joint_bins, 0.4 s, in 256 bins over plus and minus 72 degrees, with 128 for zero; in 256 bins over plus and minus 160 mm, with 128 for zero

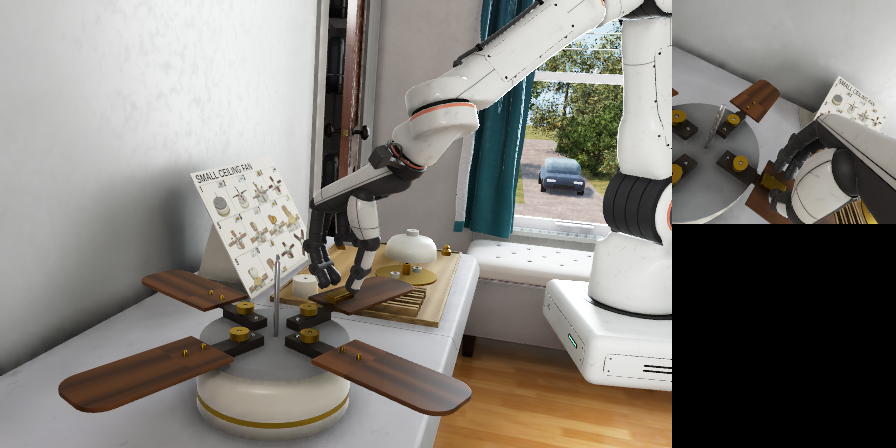R joints -33 9 116 -62 58 80, 564 190 149, 0 -1 -100, 84 -55 0, 23, tips 21 45 176, 34 90 178, 8 89 178, -14 57 92, -30 56 83. Torso joints 417. Base. Camera 497 1046 432, 9 -97 -23, -99 -10 5

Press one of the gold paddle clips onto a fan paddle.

129 129 129 118 127 136 52 128 129 129 128 128 128 128 128 128 128 128 130 129 128 130 128 128 128 128
